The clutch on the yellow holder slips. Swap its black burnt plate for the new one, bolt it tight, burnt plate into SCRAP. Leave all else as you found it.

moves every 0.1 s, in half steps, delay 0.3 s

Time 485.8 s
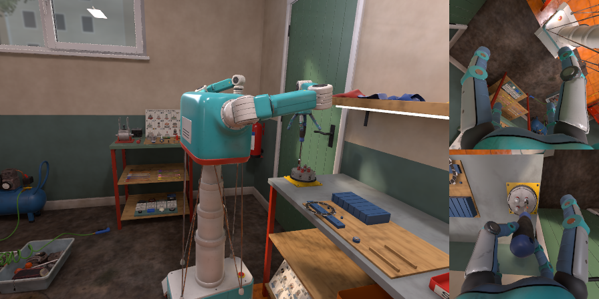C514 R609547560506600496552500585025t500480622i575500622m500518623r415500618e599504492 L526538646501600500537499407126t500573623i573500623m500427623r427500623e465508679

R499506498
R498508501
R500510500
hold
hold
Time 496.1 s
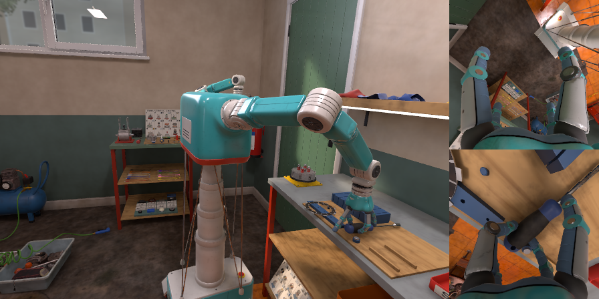C514 R619613429501600500523500403027t500478624i577500621m500518623r415500618e568513408 L525538645501600500537499407126t500573623i573500623m500427623r427500623e465508679

Rt500505498m500494498
Rt500499500i501500500m500499500
Rt500498500i501500500m500501500
Rt500497500i499500500m500503500
Rt500497500i499500500m500504500
Rt500493499i504500498m500510499r497500498
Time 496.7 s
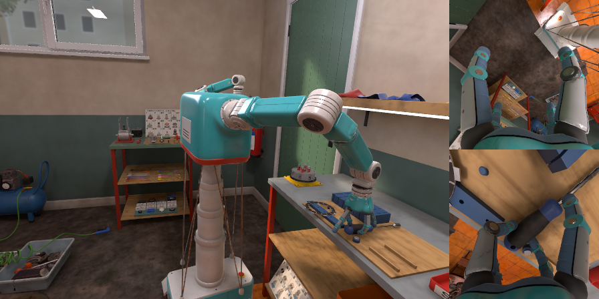C514 R619613429501600500523500403030t500476624i578500621m500519624r415500618e568513408 L525538646501600500537499407126t500573623i573500623m500427623r427500623e465508679

Rt500493499i510500495m500511499r493500495
Rt500496499i512500493r493500494
Ri514500490r493500495
Rr494500495
Rr494500495
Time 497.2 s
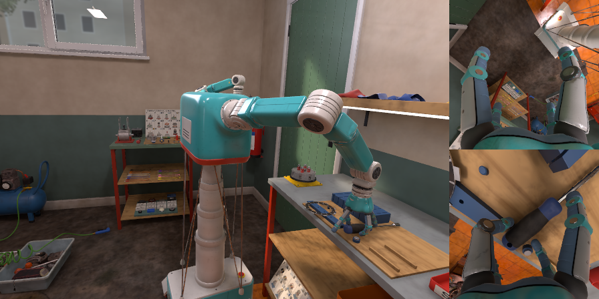C514 R619613429501600500523500403048t500468623i586500616m500530623r411500615e568513408 L526538645501600500537499407126t500573623i573500623m500427623r427500623e465508679

Rr494500495
Rr497500497
Rr498500498
hold
R500490500
